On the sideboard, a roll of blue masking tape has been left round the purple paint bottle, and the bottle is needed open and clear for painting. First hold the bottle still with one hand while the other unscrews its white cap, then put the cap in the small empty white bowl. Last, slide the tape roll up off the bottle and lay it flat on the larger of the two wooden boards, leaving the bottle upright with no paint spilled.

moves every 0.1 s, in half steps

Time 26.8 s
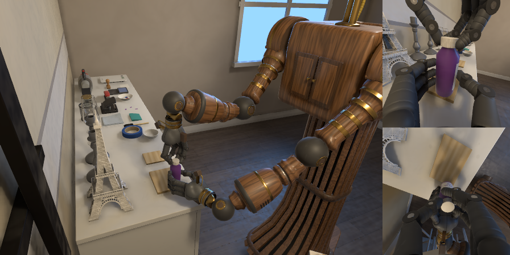C527 R486637448500600500562500578016t500485643i523500643m500519646r477516647e556601493 L490654445430500571571500570035t500526645i523474646m500474647r477474647e600607423

Rt500515494i500498500m500489497
Ri500502501
hold
hold
R500498500498492500500
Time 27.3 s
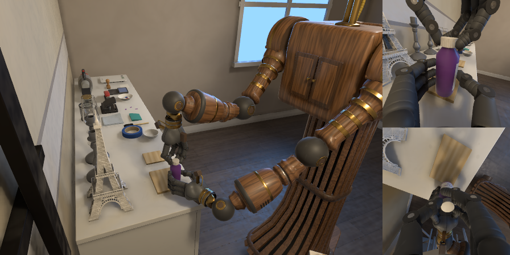C527 R486636448500600500562500579016t500484644i523498642m500519646r477516647e556600493 L490654445430500571571500570035t500526645i523474646m500474647r477474647e600607423

R500498498498482500500
R500498498500470500500
R500498496500458500500t500517492i500499500m500489496r500486495
R500498496500452500500t500519490i500498499m500487495r500485494
R502498496500450500500t500522489i500497499m500485495r500484494
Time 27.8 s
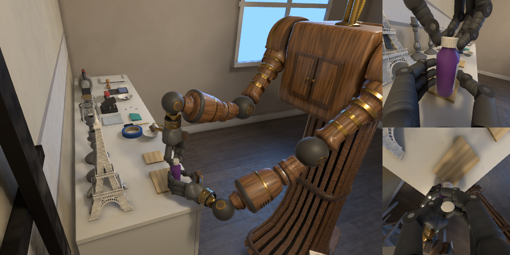C527 R486637447500600500531500595016t500485644i523498642m500519646r477515646e555600493 L489654445429500571571500571035t500527645i523475646m500475646r477474646e600607423

R502498496500450500500t500523488i500496498m500484494
R500498496500452502500t500522489i500497499
R500496498500462502500 Lt500471489i500514497m500515496
R502496498500476500500
R502498498498486500500
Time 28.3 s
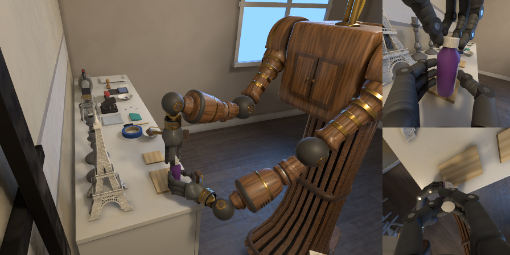C527 R486637447500600500499500600016t500486643i523494641m500520647r477516647e555599492 L489654445429500570570500571035t500528645i523476646m500475646r477475646e601607423

R500498500
hold
hold
R502498500500490500500r500483493
R502498498500478500500
